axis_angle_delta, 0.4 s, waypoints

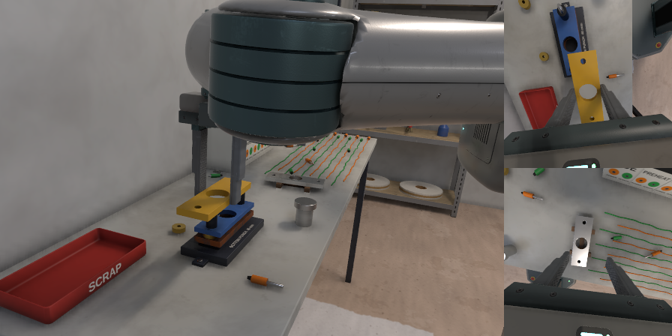R 470 -362 945, 0 0 -100, -6 -100 0, 84. L 567 175 950, 0 0 -100, -99 16 0, 56. Base. Camera 381 786 1194, 20 -94 -29, -97 -22 6

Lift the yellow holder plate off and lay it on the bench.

right position: 0.0 0.0 0.0
left position: -1.6 11.2 -0.6; rotation: 0.85 -0.03 0.52 0.2; gripper: 4.6
base: 0.0 0.0 0.0
